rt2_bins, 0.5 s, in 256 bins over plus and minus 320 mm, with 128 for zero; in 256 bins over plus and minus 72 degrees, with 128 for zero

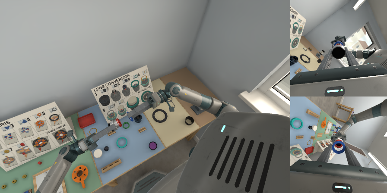R 453 -1 334, 0 97 -26, -25 25 94, 55. L 454 95 308, 0 -97 26, -48 23 85, 50. Base. Camera 123 120 1004, 49 -30 -82, -49 -87 3

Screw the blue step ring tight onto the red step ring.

0 128 129 128 128 126 129 165 128 128 128 128 128 128 176 128 128 128
